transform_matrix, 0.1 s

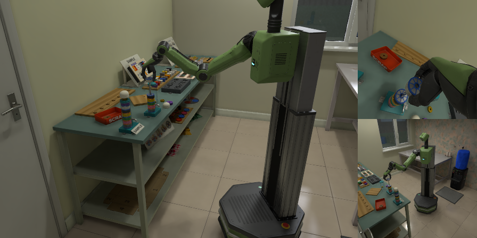R 650 -384 242, -1 0 -100, 79 -62 0, 42, tips 15 15 124, 24 72 125, 6 71 125, -10 43 55. Base. Camera 722 1327 741, -13 -90 -42, -99 16 -2
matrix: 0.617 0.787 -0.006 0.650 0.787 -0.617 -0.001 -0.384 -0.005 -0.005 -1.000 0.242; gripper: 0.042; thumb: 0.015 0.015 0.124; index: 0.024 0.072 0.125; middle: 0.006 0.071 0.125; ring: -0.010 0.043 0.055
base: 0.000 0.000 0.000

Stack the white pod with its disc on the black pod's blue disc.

matrix: 0.618 0.786 -0.006 0.649 0.786 -0.618 -0.001 -0.384 -0.005 -0.004 -1.000 0.236; gripper: 0.027; thumb: 0.016 0.027 0.123; index: 0.023 0.066 0.124; middle: 0.006 0.065 0.123; ring: -0.010 0.042 0.056
